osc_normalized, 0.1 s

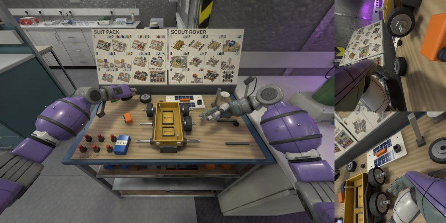R 511 -162 945, -30 90 -32, 71 -1 -70, 76, tips 15 1 124, 24 92 126, 6 92 126, -10 41 66. L 702 228 917, 73 18 -66, -34 93 -13, 63, tips 15 -8 125, 24 -86 126, 7 -86 125, -10 -43 57. Base. Head 0 45. Camera 166 0 1322, 71 0 -70, 0 -100 0

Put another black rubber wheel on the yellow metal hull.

[0.000, 0.000, 0.000, 0.000, 0.000, 0.000, -0.58, 0.000, 0.000, 0.000, 0.000, 0.000, 0.000, 0.000, 0.000, 0.000, 0.000, 0.000, 0.000, -0.054, -0.021, 0.045, -0.097, 0.040, 0.048, 0.00, -0.002, 0.014, 0.003, 0.000, 0.000, 0.000, 0.000, 0.000, 0.000, 0.000, 0.000, 0.000, 0.000, 0.000, 0.000, 0.000, 0.000]
